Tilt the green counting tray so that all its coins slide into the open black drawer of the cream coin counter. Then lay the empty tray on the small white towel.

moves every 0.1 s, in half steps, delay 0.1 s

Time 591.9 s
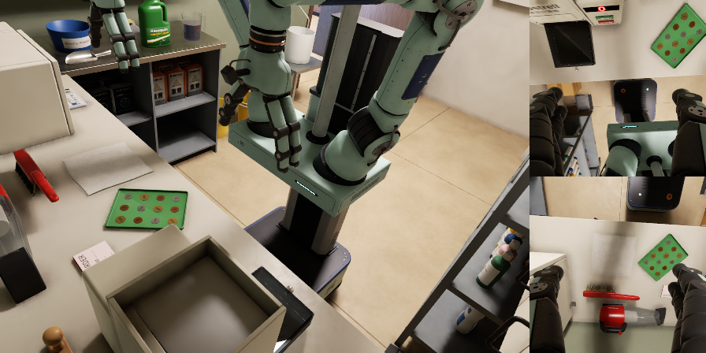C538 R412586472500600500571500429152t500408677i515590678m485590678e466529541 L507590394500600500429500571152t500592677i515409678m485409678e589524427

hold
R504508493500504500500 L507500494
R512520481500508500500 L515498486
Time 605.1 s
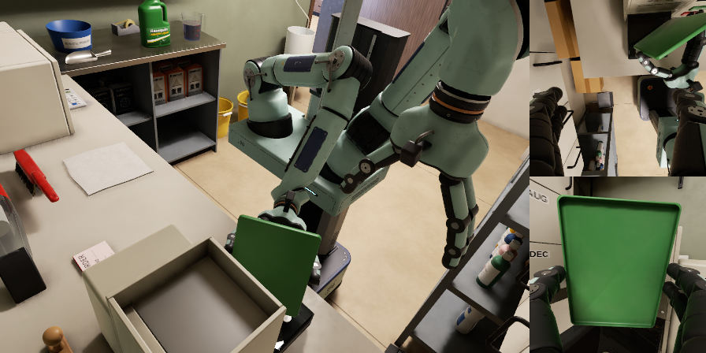C538 R519633352477480405403500524145t500413676i515580678m485580678e563576465 L563585343500600500429500571152t500592677i515409678m485409678e603527421

R471490527508504498500
R463486537510504498500e490458519
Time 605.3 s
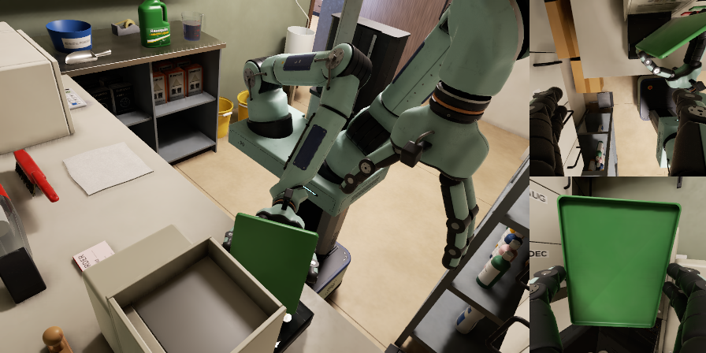C538 R517632354476482405403500525145t500413676i515580678m485580678e562573466 L563585343500600500429500571152t500592677i515409678m485409678e603527421

R451484546513504495500e483446524
R447486553515504494500e478440528
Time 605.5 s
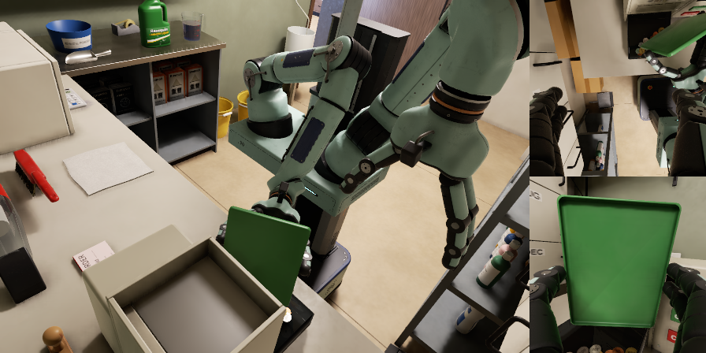C538 R513631359474486404403500526145t500413676i515580678m485580678e561567469 L563585343500600500429500571152t500592677i515409678m485409678e603527421

R445488556517506494500
R441490557519508495500
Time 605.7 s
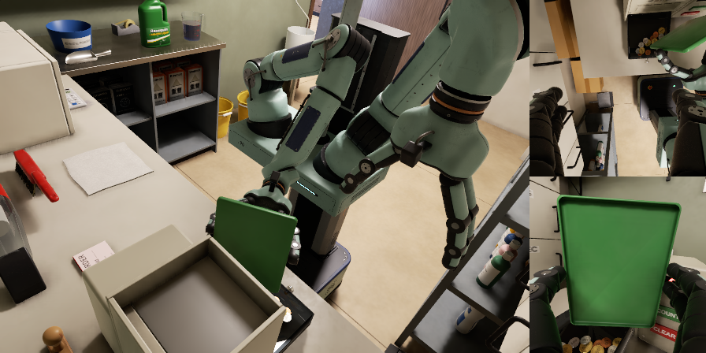C538 R507630365472492404404500528145t500413676i515580678m485580678e558561472 L563585343500600500429500571152t500592677i515409678m485409678e603527421

R436494560521510493500
R431498565525510492500e456432541
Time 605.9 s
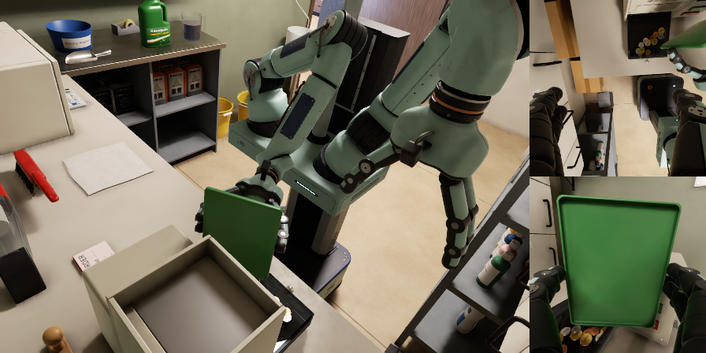C538 R500629371469500405405500531145t500413676i515580678m485580678e553554475 L563585343500600500429500571152t500592677i515409678m485409678e603527421

R428500570528512489500e454430548
R427500573528514489500e447430555
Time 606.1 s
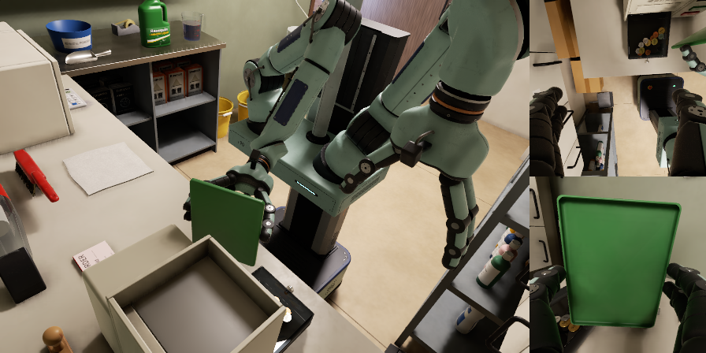C538 R493629378466510406406500534145t500413676i515580678m485580678e548546480 L563585343500600500429500571152t500592677i515409678m485409678e603527421

R422502571530514487500e440432559
R422504571532514486500e438436562
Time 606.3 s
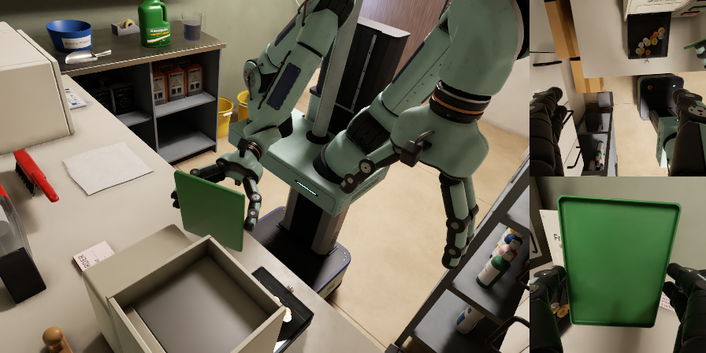C538 R485630386462521410408500539145t500413676i515580678m485580678e542539486 L563585343500600500429500571152t500592677i515409678m485409678e603527421

R424502571531514485500e437440564
R424504571531514485500
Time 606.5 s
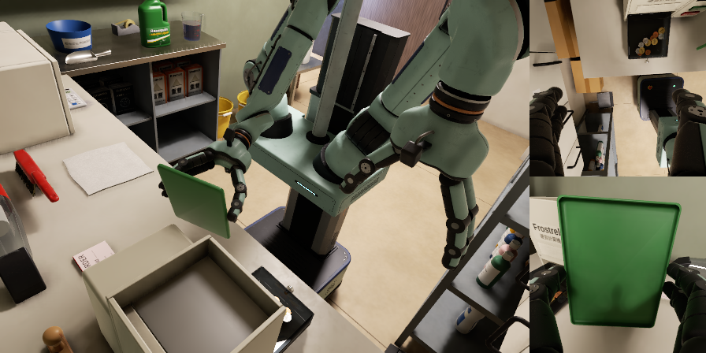C538 R476631394459533415410500543145t500413676i515580678m485580678e535533493 L563585343500600500429500571152t500592677i515409678m485409678e603527421

R422506571531514483500
R422506570531514483500
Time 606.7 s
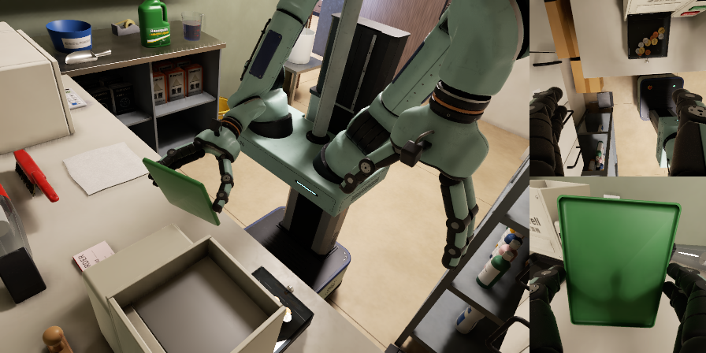C538 R468632401457544421412500548145t500413676i515580678m485580678e527528499 L563585343500600500429500571152t500592677i515409678m485409678e603527421

R425506567531512483500
R427506564530512481500
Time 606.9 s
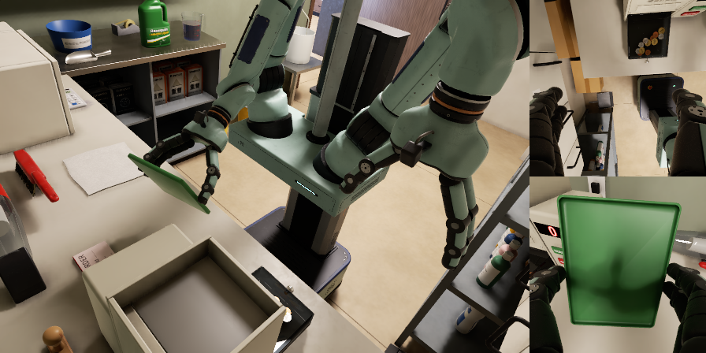C538 R460633409457555429415500552145t500413676i515580678m485580678e520524506 L563585343500600500429500571152t500592677i515409678m485409678e603527421

R428508562530512479500
R430510559532512478500
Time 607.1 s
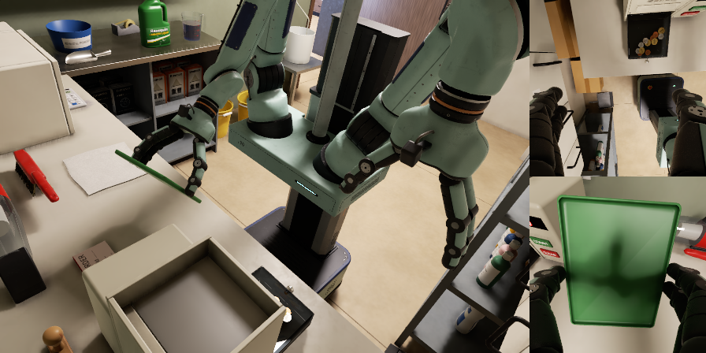C538 R452634416458566437417500555145t500413676i515580678m485580678e513522511 L563585343500600500429500571152t500592677i515409678m485409678e603527421

R430512559532512478500
R432514559530512479500
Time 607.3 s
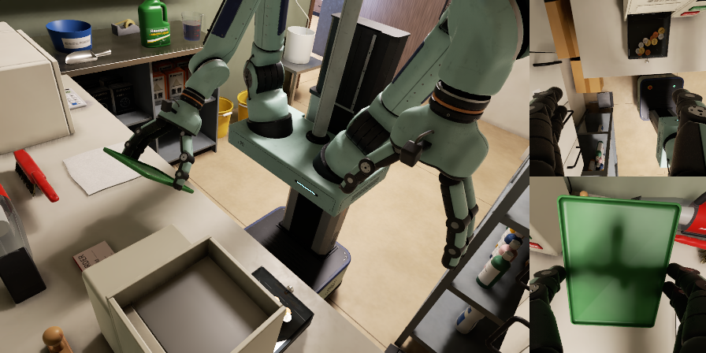C538 R445635423462576447419500559145t500413676i515580678m485580678e507522513 L563585343500600500429500571152t500592677i515409678m485409678e603527421

R430516559528510477500
R428518560528510477500e430512500
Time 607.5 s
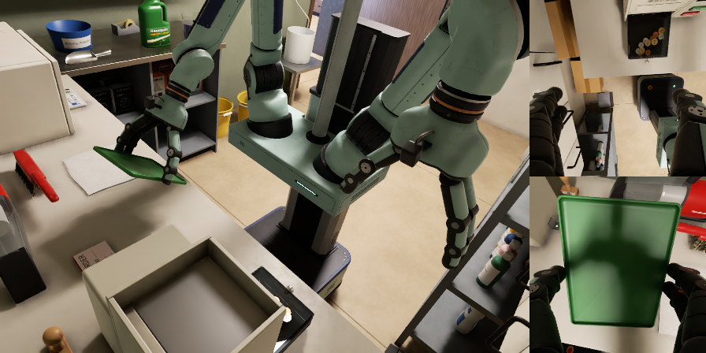C538 R437637429466583457422500562145t500413676i515580678m485580678e500522514 L563585343500600500429500571152t500592677i515409678m485409678e603527421

R424522561529510477500e432518489
R424526563528510477500
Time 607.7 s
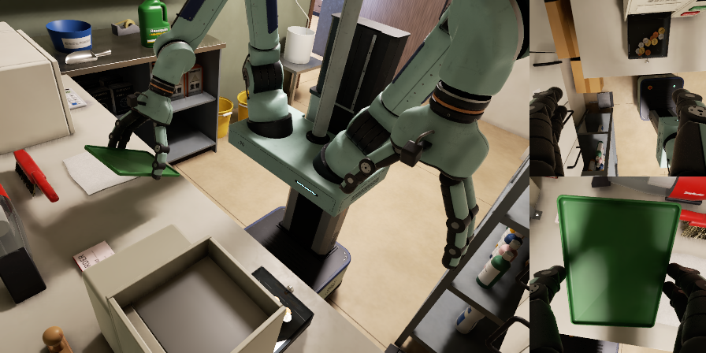C538 R429639436472590467424500565145t500413676i515580678m485580678e493524513 L563585343500600500429500571152t500592677i515409678m485409678e603527421

R426530562526510478500
R427536564522508479500
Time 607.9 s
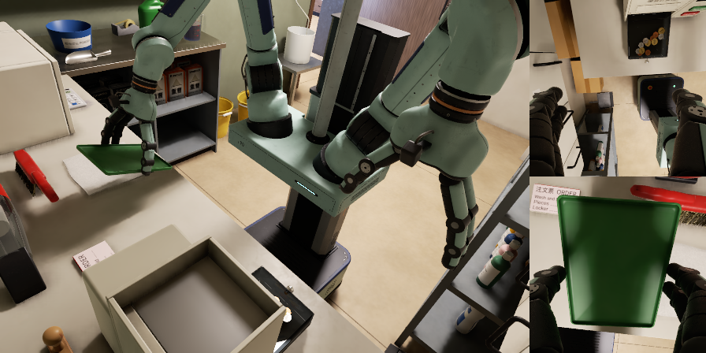C538 R422642443479595477426500567145t500413676i515580678m485580678e486527511 L563585343500600500429500571152t500592677i515409678m485409678e603527421

R426544562520508481500
R428550562518508481500
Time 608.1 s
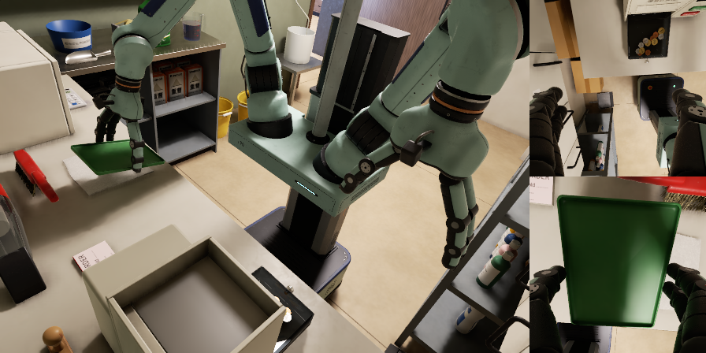C538 R414647450486598485428500570145t500413676i515580678m485580678e479531507 L563585343500600500429500571152t500592677i515409678m485409678e603527421

R434552559517506484500
R438552553515504486500
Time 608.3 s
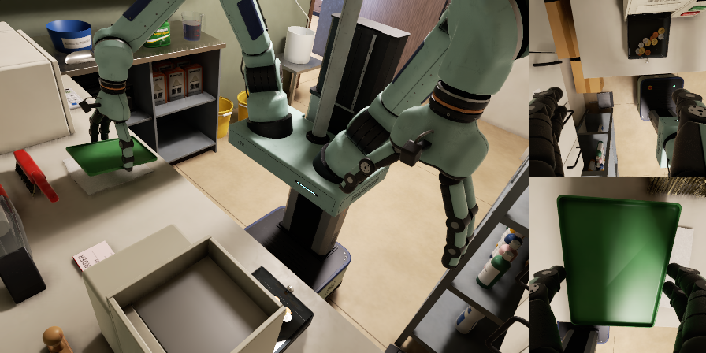C538 R406652457492599492430500572145t500413676i515580678m485580678e471536504 L563585343500600500429500571152t500592677i515409678m485409678e603527421

R450550542512504489500
R466546529508504492500
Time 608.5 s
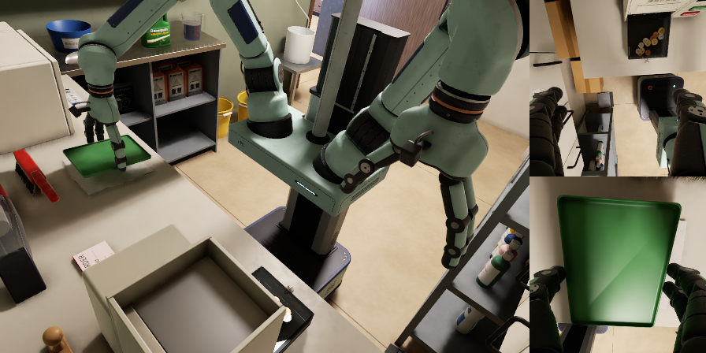C538 R400658462497600498431500572145t500413676i515580678m485580678e465541501 L563585343500600500429500571152t500592677i515409678m485409678e603527421

R483538514
R493530506
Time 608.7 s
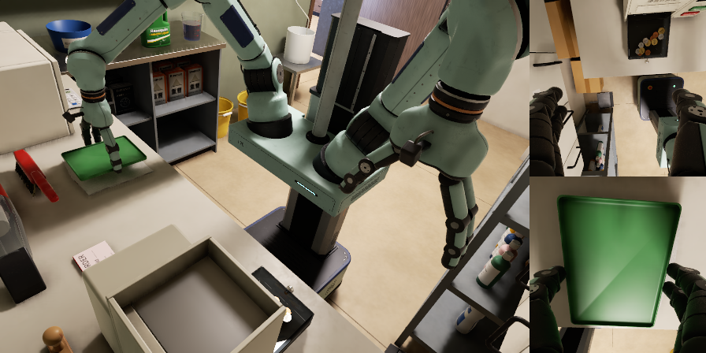C538 R397663465500600500432500573145t500413676i515580678m485580678e462544499 L562585343500600500429500571152t500592677i515409678m485409678e603527421

R500526502
R500524500
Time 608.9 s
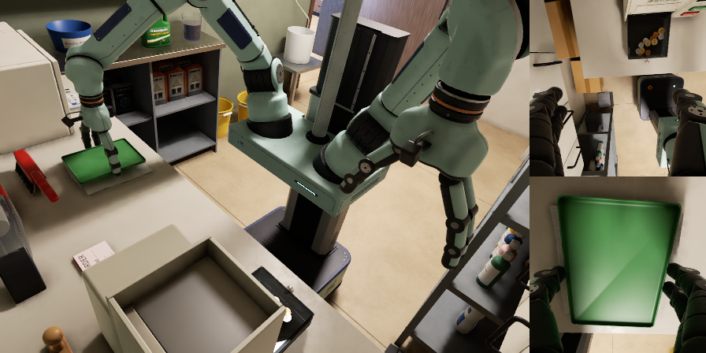C538 R397666465500600500432500573145t500413676i515580678m485580678e461545498 L563585343500600500429500571152t500592677i515409678m485409678e603527421

R500518500
R500512500
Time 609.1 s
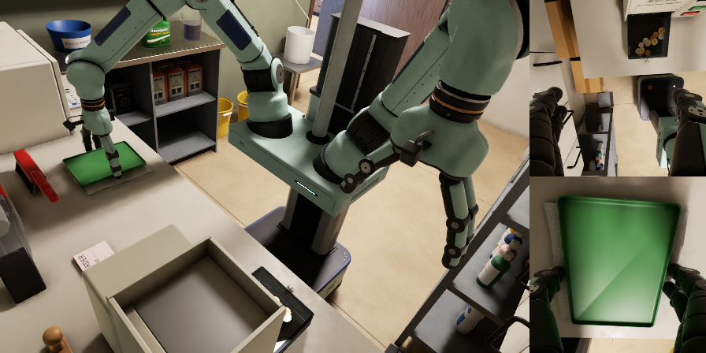C538 R397669465500600500432500573145t500413676i515580678m485580678e460546497 L563585343500600500429500571152t500592677i515409678m485409678e603527421

hold
Rt500517504m500487502
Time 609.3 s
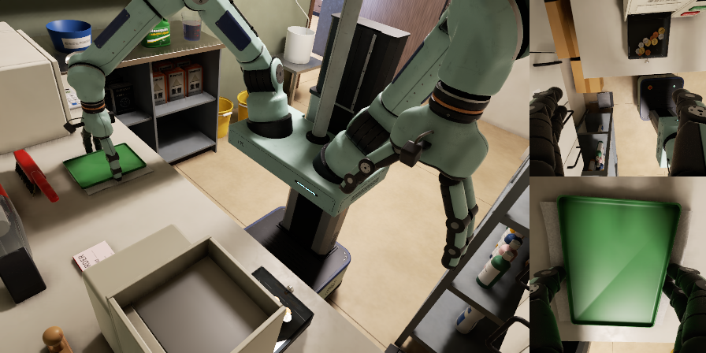C538 R397670465500600500432500573145t500413676i515580678m485580678e460546497 L563585343500600500429500571152t500592677i515409678m485409678e603527421

hold
hold
Rt500515504i500489502m500490502
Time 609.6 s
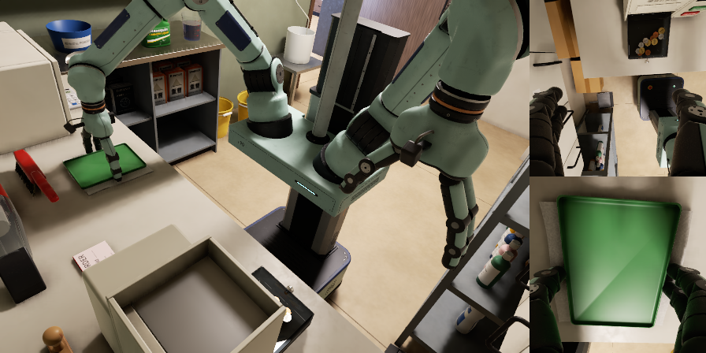C538 R397669465500600500432500573145t500413676i515580678m485580678e460546497 L563585343500600500429500571152t500592677i515409678m485409678e603527421

Rt500507503i500498502m500498502
Rt500498502i500505501m500504502
Ri500506501m500505502
Rt500495500i500509499m500508500
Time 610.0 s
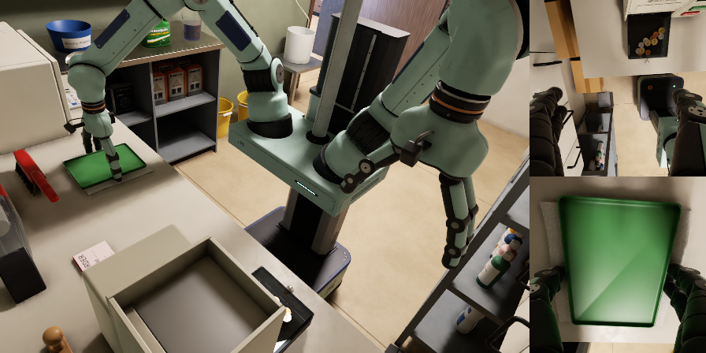C538 R397669465500600500432500573149t500412677i515584679m485583679e460546497 L563585343500600500429500571152t500592677i515409678m485409678e603527421

Rt500495499i500507499m500509498
Ri500506499m500509498
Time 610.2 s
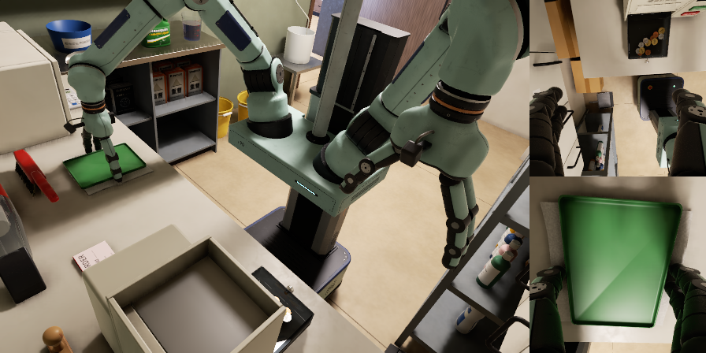C538 R397669465500600500432500573152t500410677i515589678m485587679e460546497 L563585343500600500429500571152t500592677i515409678m485409678e603527421

Rt500497499i500501500m500506498
R500496500i500499500m500501499
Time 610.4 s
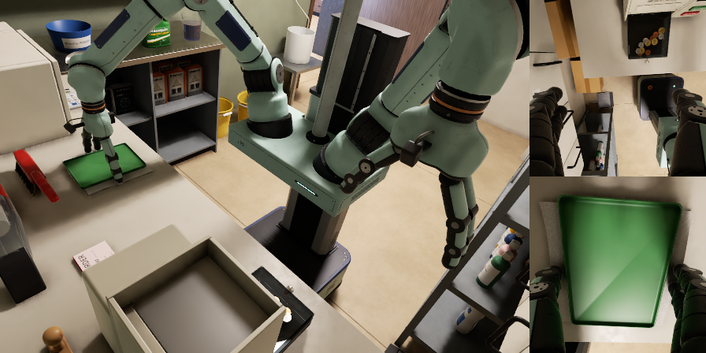C538 R397670465500600500432500573152t500407677i515592678m485594678e460546497 L563585343500600500429500571152t500592677i515409678m485409678e603527421

R500486500m500497500
R500472500t500501500m500497501
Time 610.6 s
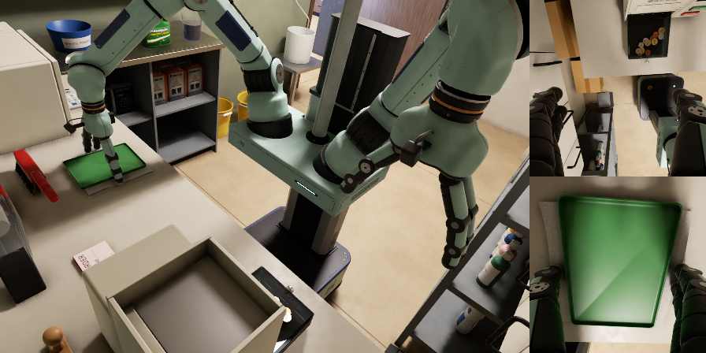C538 R397669465500600500432500573152t500406676i515591678m485593677e461546498 L563585343500600500429500571152t500592677i515409678m485409678e603527421

R502460500t500502500
R509444504
